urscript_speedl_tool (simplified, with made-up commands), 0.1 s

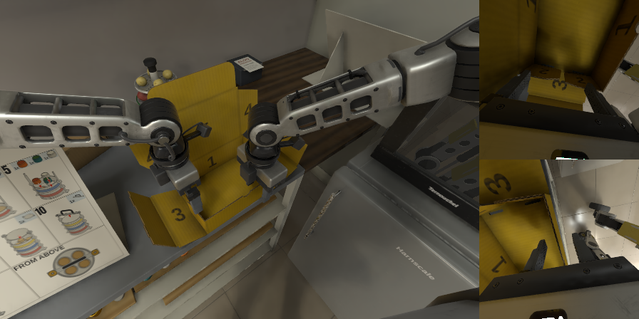R 45 456 287, 0 100 0, 60 0 -80, 50. L -128 432 269, 0 100 2, 60 2 -80, 106. Base. Head -10 50. Camera 516, 0 77 64, 100 0 0

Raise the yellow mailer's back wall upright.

right: speedl(in_tool([0.018, -0.007, -0.177, -0.13, -0.15, 0.58]), a=5)
right: rq_move(139)
left: speedl(in_tool([0.000, 0.000, 0.000, 0.00, 0.00, 0.00]), a=5)
left: rq_move(9)
set_base([0.000, 0.000, 0.00])
set_head([0.00, 0.00])
